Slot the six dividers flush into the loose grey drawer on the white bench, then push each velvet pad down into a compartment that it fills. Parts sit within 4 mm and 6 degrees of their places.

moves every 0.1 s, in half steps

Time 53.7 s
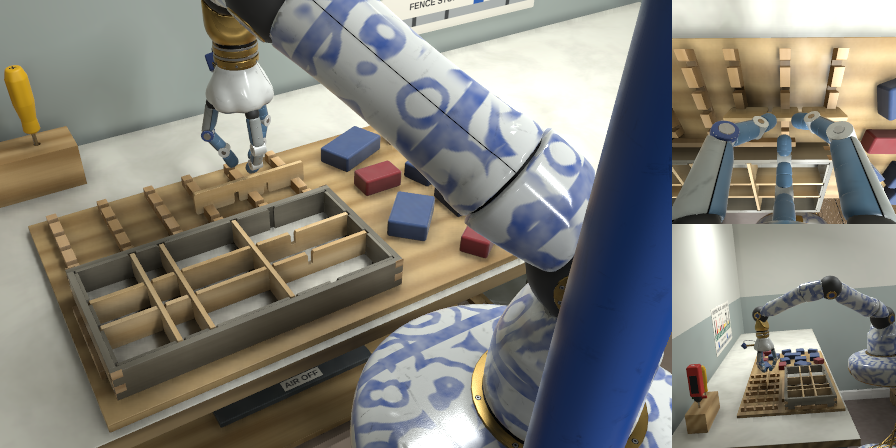C537 R468636469501600499600499500021t500481647i516509647m484510646e490549396

R502514502502500502500
R502522502
R502524500
R500524500
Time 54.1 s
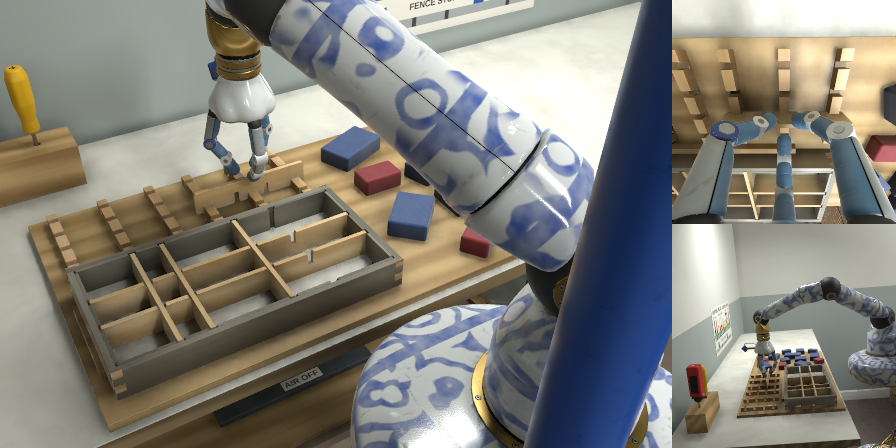C537 R469640469500600499600500500021t500481647i516509647m484510646e490550396

R500520500t500503500i497499500m502499500
R500514500t500505500i495498500m504498500
R500510500t500505500i495497500
Rt500505500i495497500m504497500
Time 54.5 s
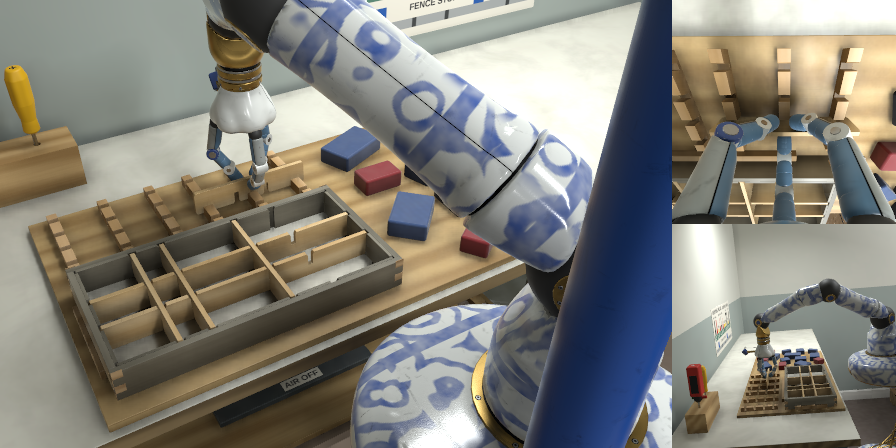C537 R469644469500600500600500500014t500486647i513508647m487508646e489552397

Rt500505500i495497500m504497500
Rt500505500i495497500m504497500
Rt500500499i494497500m500500499
Rt500499499i494497499
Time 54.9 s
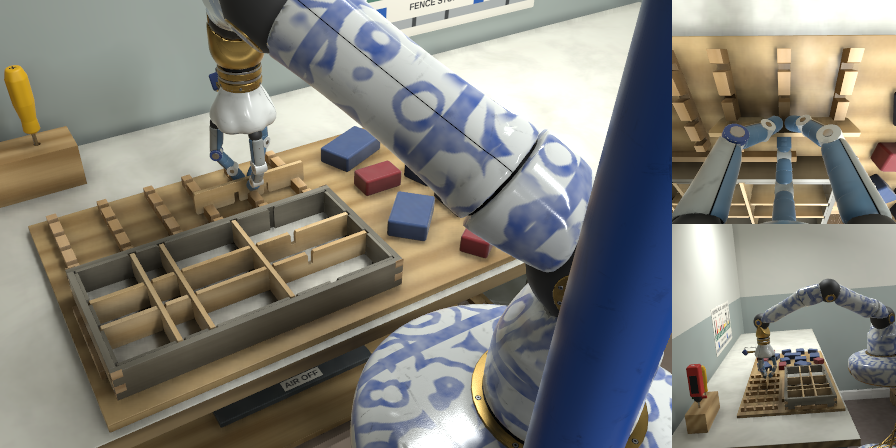C537 R469644469499600500600501500007t500490647i509505648m488507648e489552397

Rt500511494i486493491m515491491
Rt500522488i475486479m528484481
Rt500528482i469483469m535480471
R500496500
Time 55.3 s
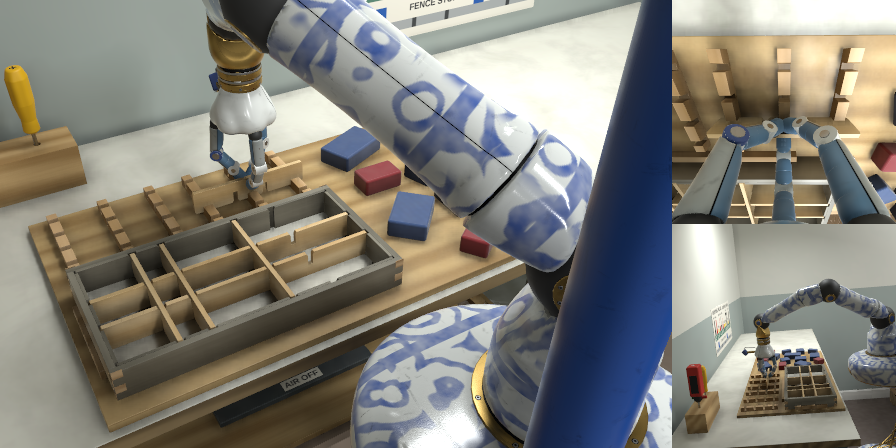C537 R469644469499600500600501500001t500493645i505502646m489506646e489552397

R500482500
R500464498t500524483
R504442493
R507430483500498500500i470484471
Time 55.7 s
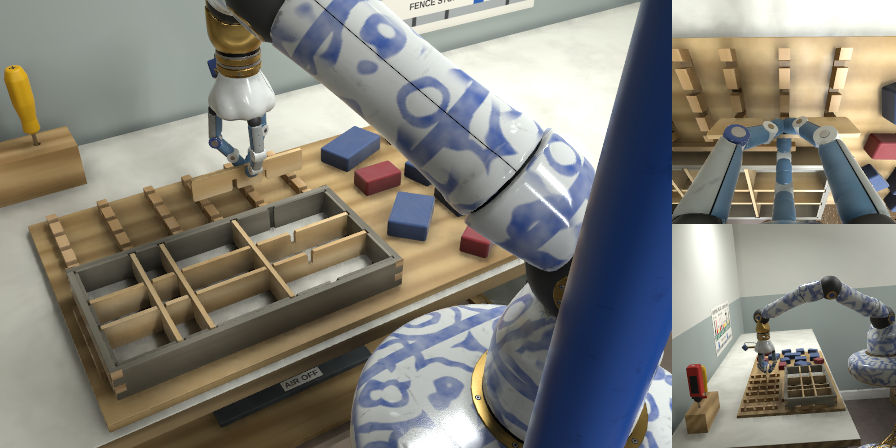C537 R469637468499600500600501500000t500494645i505502646m489506646e491548395

R517448467500490498500
R524474454500478498500
R522490451500458500500
R522496451498440500500e520462469
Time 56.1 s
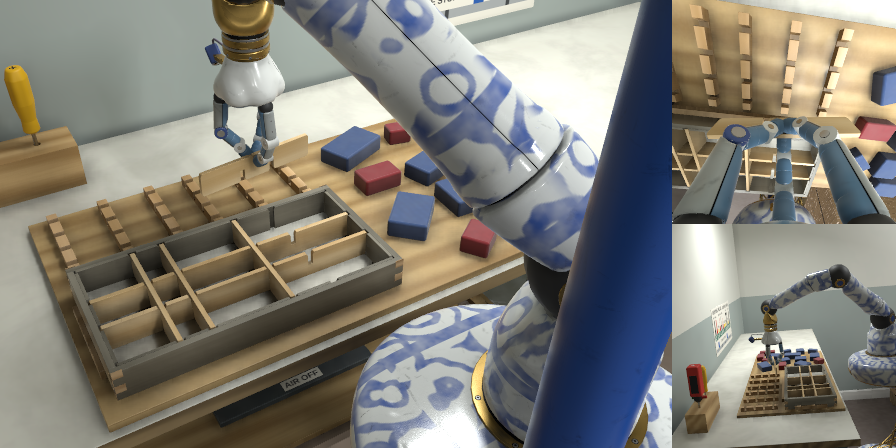C537 R473629460499600501598501518000t500494645i505502646m489506646e495537387

R522498453498430498500
R522498453500428498500
R524498454500428498500
R524500454498428498500
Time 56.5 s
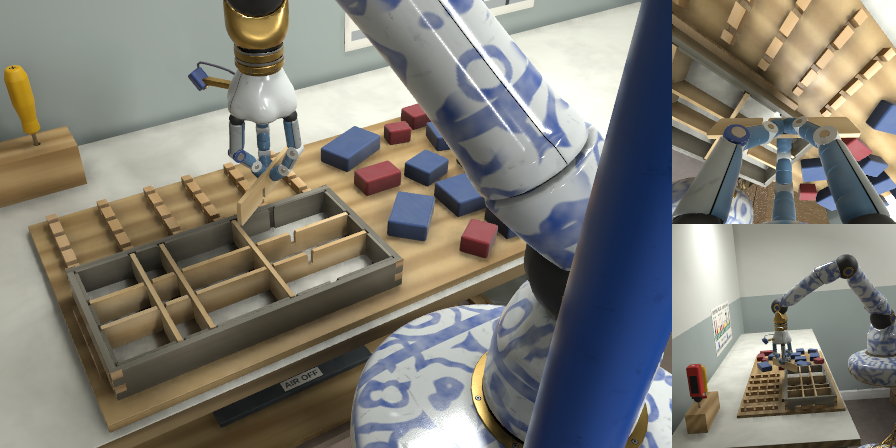C537 R478629450499600501579500562000t500494645i505502646m489506646e501528381

R522500453498428500500
R522498453498430500500
R522498453498430498500
R521502455500432498500
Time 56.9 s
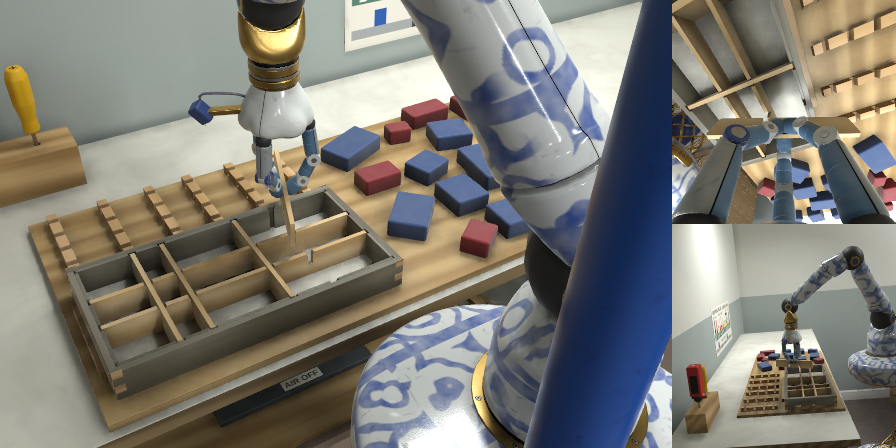C537 R484629439500600500528500596000t500494645i505502646m489506646e510521378

R521504455500448500500
R521506455498466500500
R517512465498484500500
R511516476498496500500
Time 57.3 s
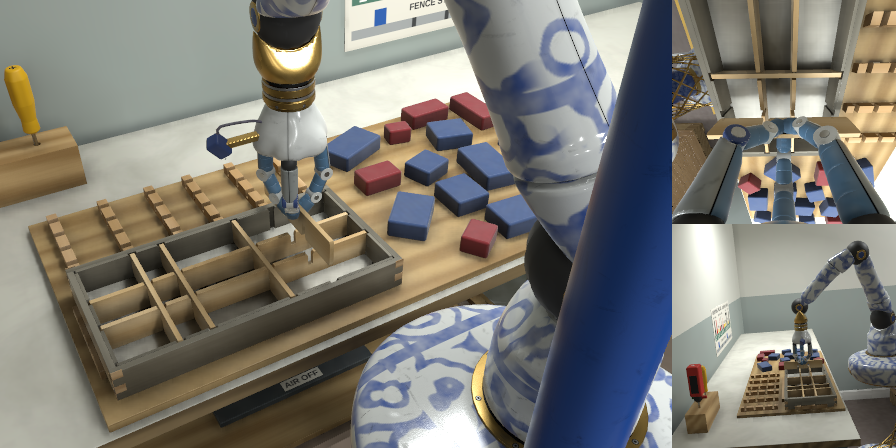C537 R488631430499600500500500600000t500494645i505502646m489506646e517516375

R504510489
hold
hold
hold
R500502502501502496500
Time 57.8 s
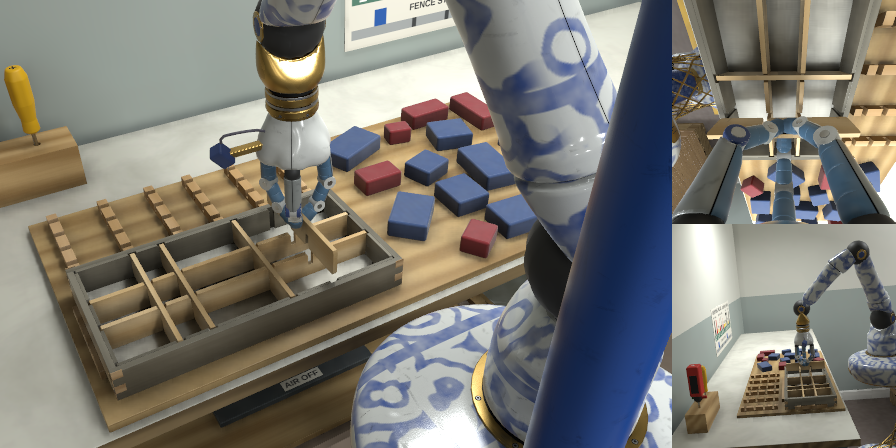C537 R489632428500600500500500600000t500494645i505502646m489506646e517516375

R498506502501502494500
R498510502
R500512500500500498500
R502512500e486506497
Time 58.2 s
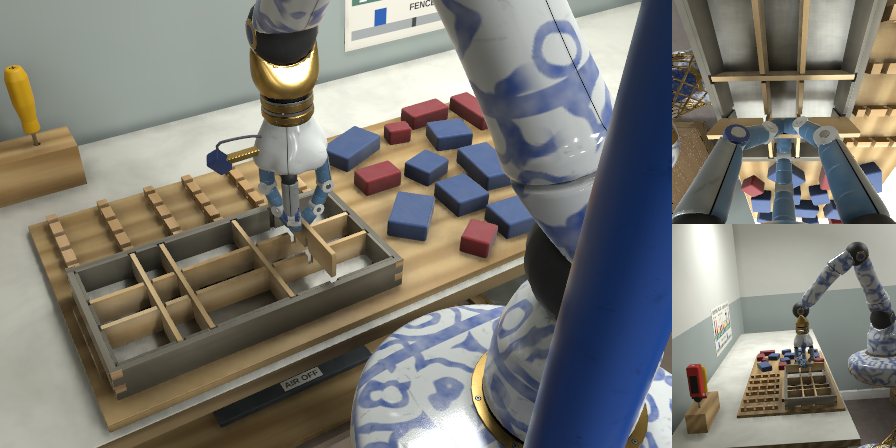C537 R489634429503600500501500600000t500494645i505502646m489506646e514518375

R500512500
R500514500
R500516500
R500510500
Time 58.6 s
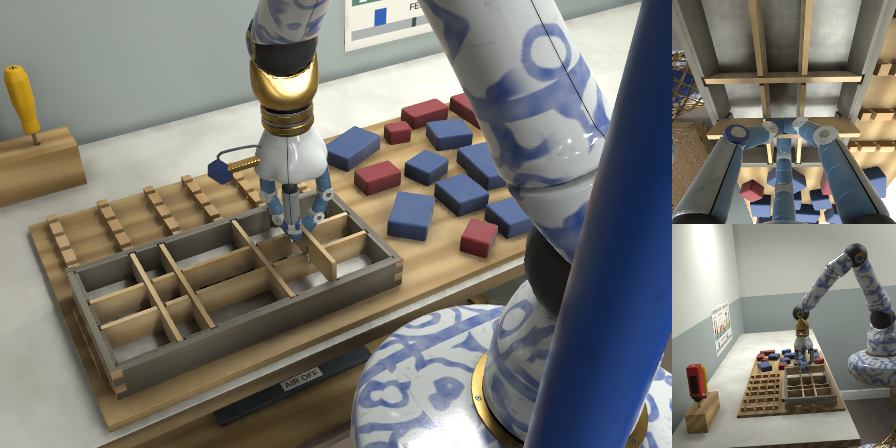C537 R489637429503600500501500600000t500494645i505502646m489506646e512519376

hold
hold
R500502500
R500506500502502502500
